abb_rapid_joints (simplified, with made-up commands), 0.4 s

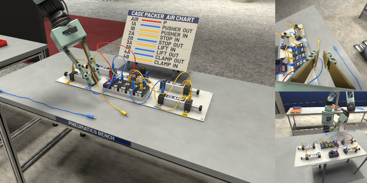R joints 1 47 96 -48 50 -22, 845 -208 139, -4 -57 -82, -84 46 -28, 21. Torso joints 167. Camera 128 -725 567, 80 34 -49, 41 -91 3
MoveAbsJ [1.0,47.2,95.6,-48.0,50.4,-22.1], v10, fine, tool0;
g_MoveTo 21.2;
Set_torso [167.5];

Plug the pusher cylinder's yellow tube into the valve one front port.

MoveAbsJ [1.6,52.9,90.0,-49.9,59.8,-35.9], v150, fine, tool0;
